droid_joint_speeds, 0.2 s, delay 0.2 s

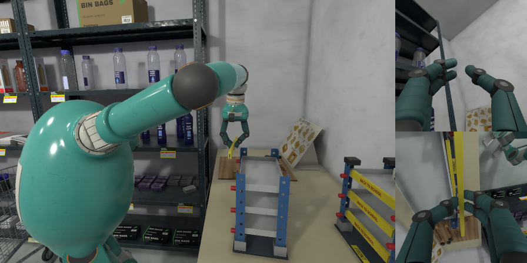R joints 112 93 -89 106 115 -86 -95, 424 -332 329, 7 13 -99, -66 75 5, 2, tips 0 -10 145, 12 9 146, -12 9 146. L joints -19 29 -9 128 17 54 72, 286 248 320, 50 -25 83, -5 -96 -27, 13, tips 0 15 145, 12 -15 146, -12 -15 146. Torso joints 479. Base. Camera -96 -890 539, 54 82 -21, 83 -56 -3

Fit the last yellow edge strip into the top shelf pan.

[-0.08, -0.06, -0.01, -0.06, 0.01, 0.05, -0.11, 1.00, 0.000, 0.000, 0.000, 0.000, 0.000, 0.000, 0.000, 0.000, 0.000, 0.01, 0.00, 0.00, -0.01, 0.00, 0.00, 0.00, 0.90, 0.000, 0.000, 0.000, 0.000, 0.000, 0.000, 0.000, 0.000, 0.000, 0.000, 0.000, 0.000, 0.00]
